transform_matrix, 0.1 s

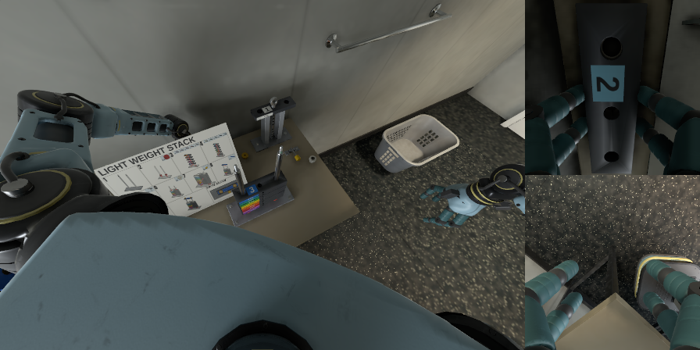R 444 -439 162, 0 0 -100, -100 -7 0, 64, tips 19 -40 131, 19 40 131, -19 40 131, -19 -41 131. L 411 461 17, 1 0 -100, -71 -71 -1, 43, tips 19 29 130, 19 -31 131, -19 -30 131, -19 29 131. Base. Camera 112 22 716, 42 15 -90, 34 -94 0
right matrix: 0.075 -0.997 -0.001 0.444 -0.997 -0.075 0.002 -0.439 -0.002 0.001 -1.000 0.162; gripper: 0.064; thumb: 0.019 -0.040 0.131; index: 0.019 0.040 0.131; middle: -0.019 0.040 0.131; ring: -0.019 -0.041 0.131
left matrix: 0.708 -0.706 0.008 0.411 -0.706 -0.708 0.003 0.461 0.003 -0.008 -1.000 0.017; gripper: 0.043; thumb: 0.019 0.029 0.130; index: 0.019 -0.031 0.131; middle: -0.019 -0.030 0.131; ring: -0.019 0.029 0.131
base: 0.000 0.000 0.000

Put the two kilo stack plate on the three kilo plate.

right matrix: 0.075 -0.997 -0.001 0.444 -0.997 -0.075 0.003 -0.439 -0.003 0.001 -1.000 0.162; index: 0.019 0.041 0.131; middle: -0.019 0.041 0.131; ring: -0.019 -0.040 0.131
left matrix: 0.708 -0.706 0.008 0.411 -0.706 -0.708 0.000 0.461 0.006 -0.006 -1.000 0.027; gripper: 0.028; thumb: 0.019 0.001 0.119; index: 0.019 0.013 0.109; middle: -0.019 0.014 0.109; ring: -0.019 -0.013 0.109
